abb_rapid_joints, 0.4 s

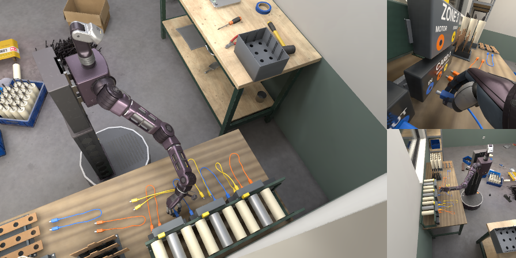R joints 45 33 96 61 91 66 -72, 129 -700 809, -4 -46 -89, -100 9 0, 10, tips 13 28 104, 21 49 105, 6 51 105, -8 36 47, -18 35 43. Torso joints 654. Base. Camera -47 -955 2232, 30 38 -87, 86 -50 8
MoveAbsJ [44.8,32.7,96.3,60.5,91.2,66.3,-72.0], vmax, fine, tool0;
g_MoveTo 9.7;
Set_thumb [13.0,27.7,104.4];
Set_index [20.6,49.4,105.0];
Set_middle [5.7,50.6,104.9];
Set_ring [-8.4,35.7,47.1];
Set_little [-18.2,34.7,42.7];
Set_torso [654.3];
Set_base [0.0,0.0,0.0];

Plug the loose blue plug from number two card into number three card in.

MoveAbsJ [44.7,33.5,96.3,59.3,91.2,66.2,-71.8], vmax, fine, tool0;
g_MoveTo 0.0;
Set_thumb [15.0,42.7,99.4];
Set_index [18.1,39.9,102.0];
Set_middle [4.7,44.1,101.9];
Set_ring [-8.9,35.2,46.9];
Set_little [-17.7,34.4,42.9];
